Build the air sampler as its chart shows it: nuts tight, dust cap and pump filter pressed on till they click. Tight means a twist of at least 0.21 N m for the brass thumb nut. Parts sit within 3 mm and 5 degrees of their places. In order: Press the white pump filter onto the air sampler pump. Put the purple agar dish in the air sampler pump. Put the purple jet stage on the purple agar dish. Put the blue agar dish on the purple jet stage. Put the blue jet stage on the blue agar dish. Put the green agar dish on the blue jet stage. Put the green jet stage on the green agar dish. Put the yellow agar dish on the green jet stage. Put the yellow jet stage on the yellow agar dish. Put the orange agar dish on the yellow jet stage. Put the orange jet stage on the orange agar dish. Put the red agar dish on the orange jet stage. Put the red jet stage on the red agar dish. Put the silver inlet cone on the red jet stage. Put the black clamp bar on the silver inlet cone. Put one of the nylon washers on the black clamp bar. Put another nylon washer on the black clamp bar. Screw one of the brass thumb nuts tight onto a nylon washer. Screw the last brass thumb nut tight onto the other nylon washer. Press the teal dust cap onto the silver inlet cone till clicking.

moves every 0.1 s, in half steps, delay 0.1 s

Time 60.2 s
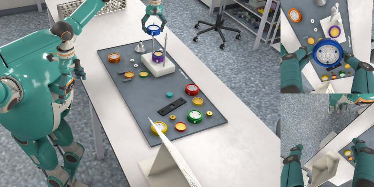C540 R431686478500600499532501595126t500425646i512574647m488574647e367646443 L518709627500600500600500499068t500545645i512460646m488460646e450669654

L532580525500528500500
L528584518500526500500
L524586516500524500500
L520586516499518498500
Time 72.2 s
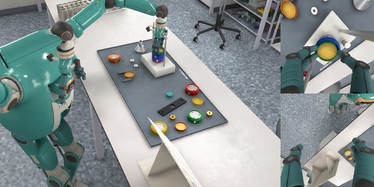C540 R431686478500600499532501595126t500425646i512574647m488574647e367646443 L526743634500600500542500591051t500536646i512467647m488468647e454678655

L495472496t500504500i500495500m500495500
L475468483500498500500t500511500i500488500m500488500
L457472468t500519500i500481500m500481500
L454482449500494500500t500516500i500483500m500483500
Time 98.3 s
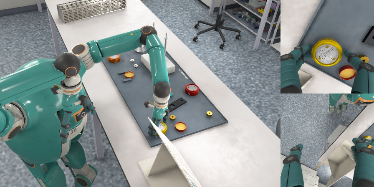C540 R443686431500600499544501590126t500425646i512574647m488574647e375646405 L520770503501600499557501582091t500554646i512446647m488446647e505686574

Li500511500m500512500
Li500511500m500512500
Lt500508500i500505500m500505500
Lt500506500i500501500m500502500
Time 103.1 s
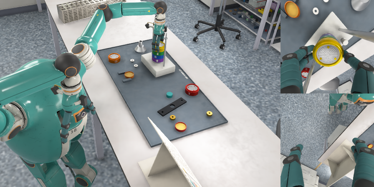C540 R443686431500600499544501590126t500425646i512574647m488574647e375646405 L526738634503600500541499591068t500546645i512461646m488461646e449687633

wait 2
Lt500491500i500506500m500507500
Lt500499500i500500501m500500501
L501500502t500502500i500498500m500498500
L501496502t500503500i500497500m500497500
L500484500t500504500i500497500m500497500
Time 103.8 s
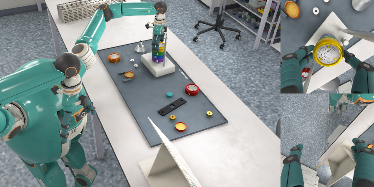C540 R444686431500600499544501590126t500425646i512574647m488574647e375646405 L526738634503600500541499591073t500549645i512459647m488459647e449687633

L499470498t500507500i500490500m500490500
L497466495i500489500m500489500e504504500
L494466490501504502500t500502500
L488470477501508502500
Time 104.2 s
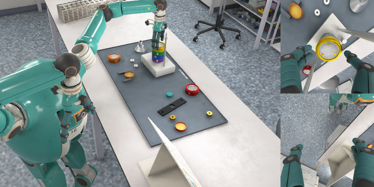C540 R444687431500600499544501590126t500425646i512574647m488574647e375646405 L525731633503600500542499591089t500555645i512449647m488449647e450687633

L481474462500512500500
L473482442498516501500
L466492422499520503500e485508507
L464504416501520502500e487510506
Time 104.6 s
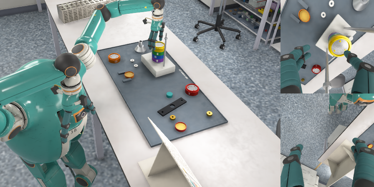C540 R443686431500600499544501590126t500425646i512574647m488574647e375646405 L520727620502600500553499585089t500554645i512447647m488448647e447688634

L468512419500520500500e490506504
L480522427499522503500e500502500
L492524434499526503500e512498497
L501532431499530503500e525498494
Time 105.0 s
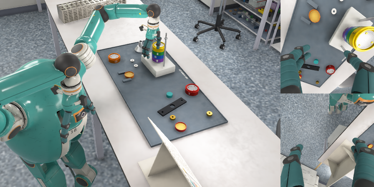C540 R443686431500600499544501590126t500425646i512574647m488574647e375646405 L515731604501600501567498575089t500554645i512447647m488448647e447688634

L507534425498534501500
L510538421498536501500
L510540421498534501500
L512538422498534501500
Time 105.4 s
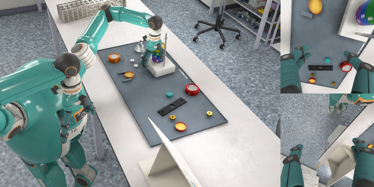C540 R443686431500600499544501590126t500425646i512574647m488574647e375646405 L517739587501600500584499555089t500554645i512447647m488448647e455686631

L511536427498532501500
L509528443498526501500
L507518462500516500500
L503508482500508500500
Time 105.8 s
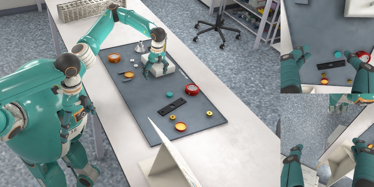C540 R444686431500600499544501590126t500425646i512574647m488574647e375646405 L519745574500600501593500537089t500554645i512447647m488448647e465683626

hold
hold
hold
B498502504
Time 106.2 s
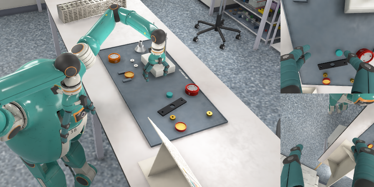C540 R443686431500600499544501590126t500425646i512574647m488574647e375646405 L519746573500600500593500536089t500554645i512447647m488448647e465683626

B494507516
B488515533
B482522548
B477527559
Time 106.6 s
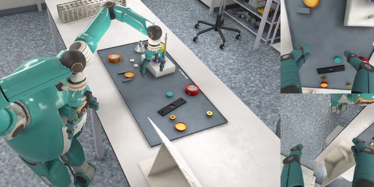C540 R449687443500600500536500593126t500425646i512574647m488574647e383646411 L511745591500600501589500545089t500554645i512447647m488448647e452683639

B474530565
B474530565
B476527561
B480523552
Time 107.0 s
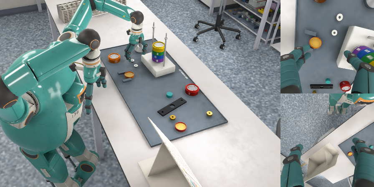C540 R455686472500600499517501599126t500425646i512574647m488574647e397646427 L487746629500600500579500561089t500554645i512447647m488448647e421683664

B485517539
B492510523
hold
hold
